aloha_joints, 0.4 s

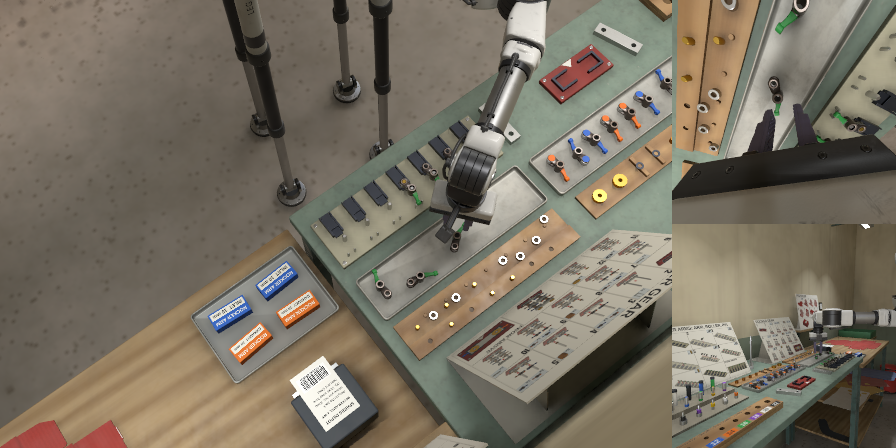R joints -56 90 92 104 -90 -88 -9, 736 33 911, -1 -1 -100, -63 -78 1, 26. Torso joints 670. Base. Camera 1161 -326 2236, -36 10 -93, 40 92 -5
[-0.974, 1.572, 1.610, 1.810, -1.577, -1.537, -0.160, 0.24, 0.670, 0.000, 0.000, 0.000]

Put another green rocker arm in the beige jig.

[-0.949, 1.558, 1.616, 1.768, -1.558, -1.529, -0.034, 0.24, 0.670, 0.000, 0.000, 0.000]
